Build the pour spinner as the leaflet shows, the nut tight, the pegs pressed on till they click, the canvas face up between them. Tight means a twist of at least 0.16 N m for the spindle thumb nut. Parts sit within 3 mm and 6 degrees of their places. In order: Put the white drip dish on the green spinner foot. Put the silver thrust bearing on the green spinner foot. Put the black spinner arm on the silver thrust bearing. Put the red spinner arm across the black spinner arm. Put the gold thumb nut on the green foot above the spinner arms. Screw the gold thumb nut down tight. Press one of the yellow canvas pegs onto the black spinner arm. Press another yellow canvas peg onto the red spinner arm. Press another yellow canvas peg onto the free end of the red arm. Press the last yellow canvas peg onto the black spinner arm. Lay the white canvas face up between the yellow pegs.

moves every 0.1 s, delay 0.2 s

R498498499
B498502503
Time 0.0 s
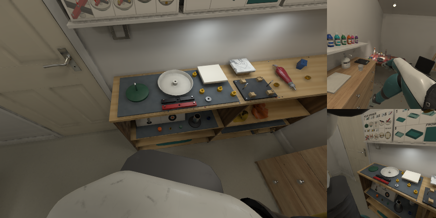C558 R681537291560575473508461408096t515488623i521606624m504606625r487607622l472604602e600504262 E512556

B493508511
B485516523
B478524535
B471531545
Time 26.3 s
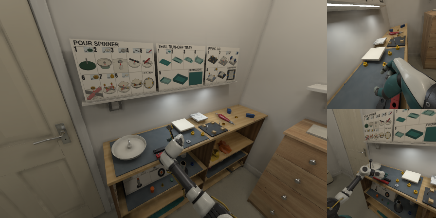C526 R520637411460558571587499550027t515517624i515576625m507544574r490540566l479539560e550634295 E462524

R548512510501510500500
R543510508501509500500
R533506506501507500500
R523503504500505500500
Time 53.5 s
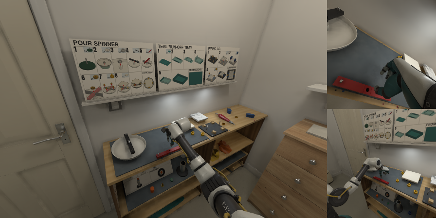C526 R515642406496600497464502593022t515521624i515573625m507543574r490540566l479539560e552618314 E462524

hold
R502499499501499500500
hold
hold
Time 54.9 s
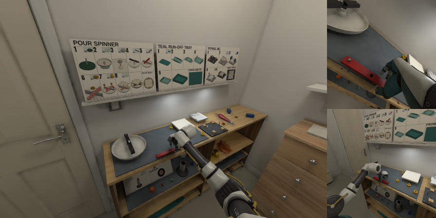C526 R519649400500600500453500588022t515521624i515573625m507543574r490540566l479539560e564619308 E462524

R498500498
hold
hold
Rt500505500i500496500
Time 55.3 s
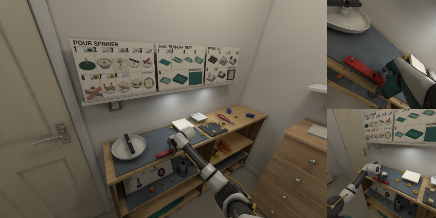C526 R518651399500600500453500588022t515521624i515573625m507543574r490540566l479539560e563620307 E462524

hold
Ri500496500
Rt500504500i500496500
Ri500496500
Rt500503500i500496500
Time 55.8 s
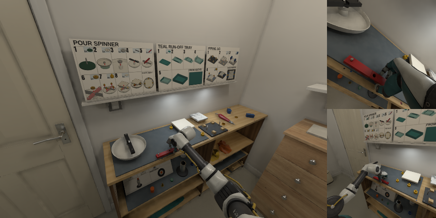C526 R518651399500600500453500588016t515525624i515569625m507543574r490540566l479539560e563620307 E462524

Rt500504500i500496500
Ri500495500
Rt500501500i500499500
Rt501511497i502489496m500500499r500500499l500500499
Rt502521493i504478492m500500497r500500497l501500497
Rt503529489i505472488
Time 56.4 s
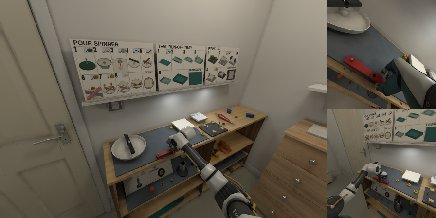C526 R518651399500600500453500588011t515529625i515565626m507543574r490540566l479539560e563620307 E462524

Rt503528489m500500497r500500497
R500494498t503528488i504473488m500500497r500500497l501500497
R498488499m500500497
R493479499t503528489m500500497r500500497
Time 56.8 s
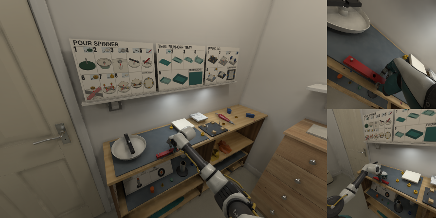C526 R518651399500600500453500588008t515530624i515563625m507543571r490540563l479539557e563620307 E462524

R484472499m500500497r500500497l500500498
R472467499
R460465500499500501500t507527490i501472488m500500497r500501497l500501498
R452467501
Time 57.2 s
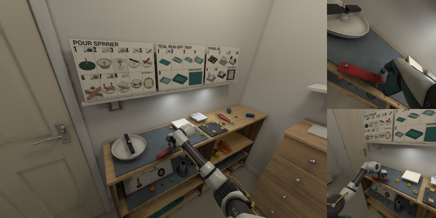C526 R516645399500600500453500588007t512531623i519563625m507544567r491540560l479539554e562619309 E462524

R449471501499500501500t509527490m500500497l500501499
R447474501
R446476500500500501500t507528489i503473488m500501498r499501499l500501499
R445479500500500501500
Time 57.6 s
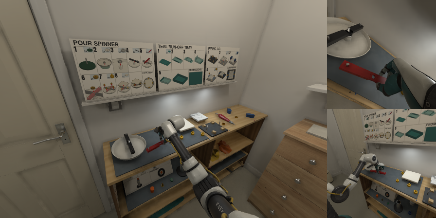C526 R499633400499600499453500588008t514531624i517563625m507544564r491541557l479540552e542620314 E462524

R445483500500500501500
R444487500499500501500t502528488r500502499
R445491501499500502500
R449495500
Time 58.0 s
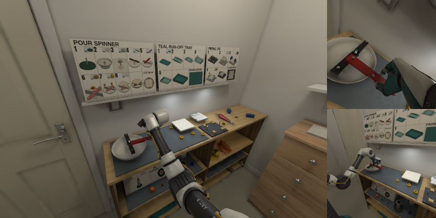C526 R479626401498600498453500588008t518530624i516563625m507545562r490541556l478541551e518616316 E462524

R455500500
R466503499
R476503499
R487501499
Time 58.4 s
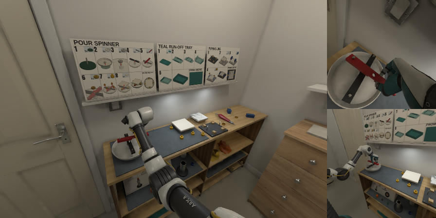C526 R457625401496600497453501588008t518531624i516563625m507545562r490543556l478541551e499608315 E462524

hold
R499498499500500501500t501527489l500501500
hold
hold
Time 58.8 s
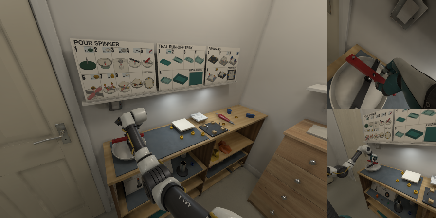C526 R453626402496600497453501588008t518531624i516563625m507545562r490543556l478541551e497607315 E462524

R500498498
R500499498501498500500
R501500498501496500500
R501500499501494499500
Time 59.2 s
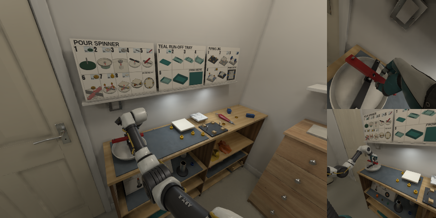C526 R452626402495600497453501588008t517531624i516563625m507545562r490543556l478542551e497607315 E462524

R501500499500493499500
R500500499500494500500t500527489i505472488
R500500498500497500500
R500501498
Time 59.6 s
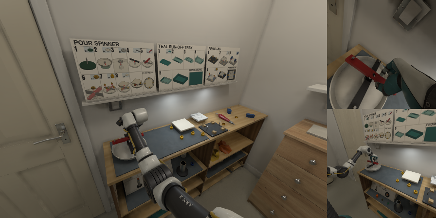C526 R453627402496600497447500585008t517531624i516563625m507545562r490543556l478542551e498607315 E462524

R500502498
R500503499
R500504499
R500504498
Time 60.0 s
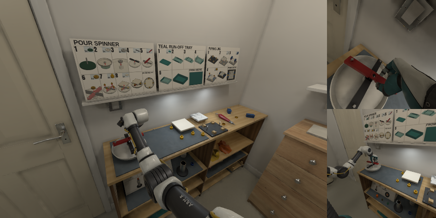C526 R453628402496600497445500583008t515531624i515563625m507545562r490543556l478542551e499607315 E462524

R500504498
R500503498
R500503499
R500504498
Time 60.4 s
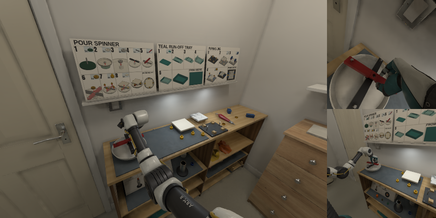C526 R453631402496600497445500583008t515531624i515563625m507545562r490543556l478542551e499608315 E462524

R500504498
R500504498
R499503499
R499503499
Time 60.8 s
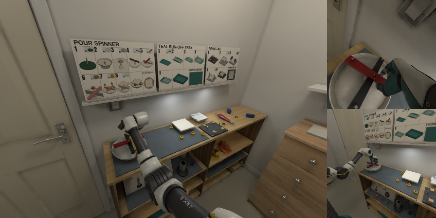C526 R453633402496600497445500583008t515531624i515563625m507545562r490543556l478542551e499609314 E462524

R499501498500498500500
R500500497500499500500
R501500498500502500500
R502500499
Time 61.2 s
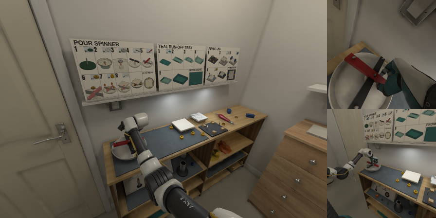C526 R452634402496600497444500583008t515531624i515563625m507545562r490543556l478542551e500609314 E462524

R501500499501499500500
R500500499
R499501498500501500500
R499502498
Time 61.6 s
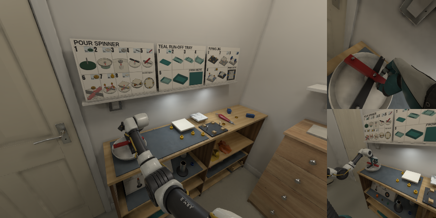C526 R453634402496600497445500583008t515531624i515563625m507545562r490543556l478542551e500610314 E462524

R500503498500501499500
R499498498500500500500
hold
hold
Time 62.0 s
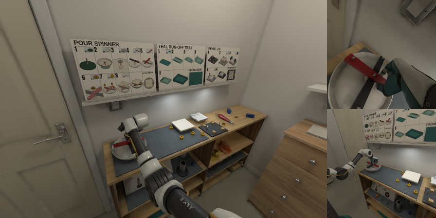C526 R453635402496600498446500584008t515531624i515563625m507545562r490543556l478542551e499610314 E462524

hold
hold
hold
R499498498500501499500
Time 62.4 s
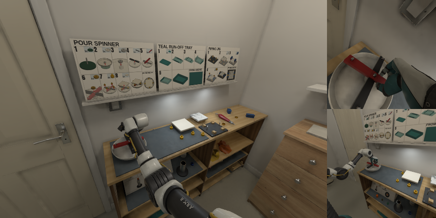C526 R452634402496600498446500584008t515531624i515563625m507545562r490543556l478542551e499610314 E462524

R499496498
hold
R500495498
hold
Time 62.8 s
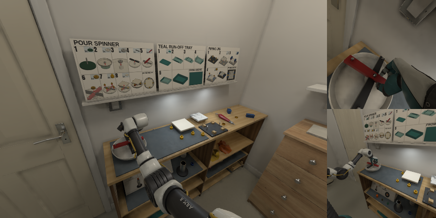C526 R452634402496600497446500584008t515531624i515563625m507545562r490543556l478542551e499610314 E462524

hold
hold
hold
hold
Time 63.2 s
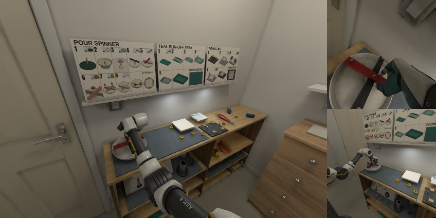C526 R452634401497600498446500584008t515531624i515563625m507545562r490543556l478542551e499610314 E462524

hold
R501497498
hold
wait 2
R501498499499500501500
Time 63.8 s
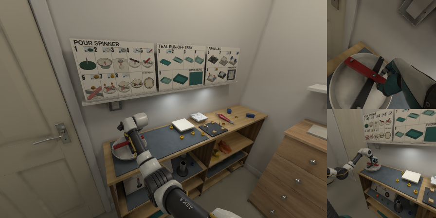C526 R453633401496600498446500584008t515531624i515563625m507545562r490543556l478542551e499610314 E462524

R501499500497501503500
R501500501497502504500
R500500500
hold
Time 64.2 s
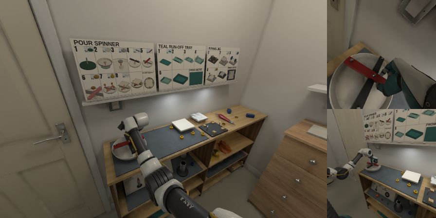C526 R453634402494600495447501585008t515531624i515563625m507545562r490543556l478542551e500610314 E462524

R499498499
R499498499500499500500
R499498498500498500500
R500498497500499500500
